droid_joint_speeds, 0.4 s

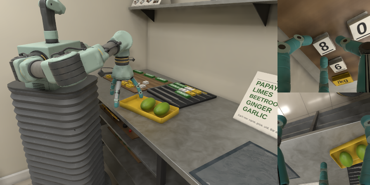R joints 99 31 -82 110 -120 122 128, 440 -110 188, 0 0 -100, 0 100 0, 142, tips 0 -82 147, 71 41 147, -71 41 147. L joints -51 73 68 47 -147 116 -135, 109 830 34, 0 0 -100, 79 -61 0, 52, tips 0 34 147, 30 -17 147, -29 -16 147. Torso joints 345. Base. Camera 727 -880 523, -25 90 -36, 96 27 0

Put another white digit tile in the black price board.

[0.00, 0.00, 0.00, 0.00, 0.00, 0.00, 0.00, 0.00, 0.000, 0.000, 0.000, 0.000, 0.000, 0.000, 0.000, 0.000, 0.000, 0.02, 0.01, -0.04, -0.02, 0.02, -0.02, 0.01, 0.63, 0.000, 0.000, 0.000, 0.000, 0.000, 0.000, 0.000, 0.000, 0.000, 0.000, 0.000, 0.000, 0.000]
